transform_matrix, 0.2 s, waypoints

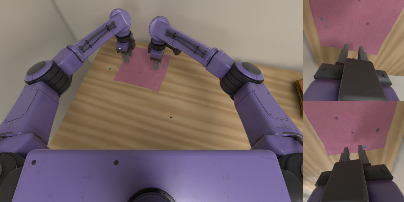R 581 -30 63, 0 0 -100, 96 -29 0, 30. L 624 123 63, 0 0 -100, -96 29 0, 33. Base. Head 0 66. Camera 110 0 656, 41 0 -91, 0 -100 0
right matrix: 0.289 0.957 -0.001 0.581 0.957 -0.289 -0.001 -0.030 -0.002 0.000 -1.000 0.063; gripper: 0.030
left matrix: -0.294 -0.956 0.002 0.624 -0.956 0.294 -0.001 0.123 0.000 -0.002 -1.000 0.063; gripper: 0.033
base: 0.000 0.000 0.000
head: 0.002 1.153

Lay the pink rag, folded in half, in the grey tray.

right matrix: 0.289 0.957 -0.001 0.581 0.957 -0.289 -0.001 -0.030 -0.002 0.000 -1.000 0.043
left matrix: -0.293 -0.956 0.003 0.626 -0.956 0.293 0.000 0.124 -0.001 -0.003 -1.000 0.042
head: 0.002 1.151
